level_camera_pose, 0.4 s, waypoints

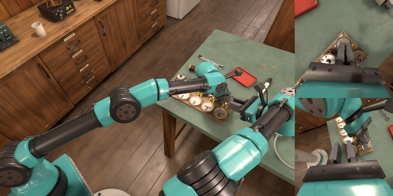R 298 667 443, -59 43 69, 76 0 65, 18. L 315 763 560, 60 80 -4, -6 0 -100, 4. Camera 1692, -7 80 59, 100 9 0
R574667361441543569576500565018 L579691390560580496494500400004

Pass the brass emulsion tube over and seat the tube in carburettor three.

L579691390560580497495500400000
